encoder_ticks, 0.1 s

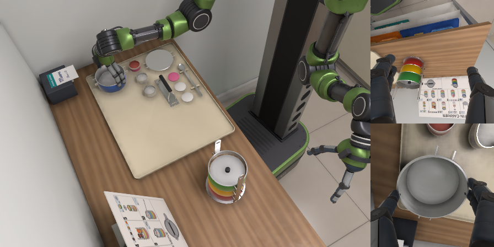R joints 11 19 81 -37 -85 -112, 586 -382 54, 0 0 -100, -18 98 0, 120, tips 0 -69 146, 12 68 147, -12 68 146. L joints 58 -8 137 16 -85 -161, 343 476 204, 38 -19 -91, 45 89 0, 126, tips 0 75 145, 12 -74 147, -12 -74 147. Torso joints 658. Base. Camera 879 571 1139, -30 -44 -85, -79 62 -4
2168,2262,2971,1624,1086,772,120,0,-69,146,12,68,147,-12,68,146,2713,1954,3603,2228,1085,213,126,0,75,145,12,-74,147,-12,-74,147,658,0,0,2048

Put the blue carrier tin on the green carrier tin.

2168,2262,2975,1624,1083,770,104,0,-56,149,12,56,150,-12,57,149,2712,1954,3603,2228,1085,213,126,0,75,145,12,-74,147,-12,-74,147,658,0,0,2048
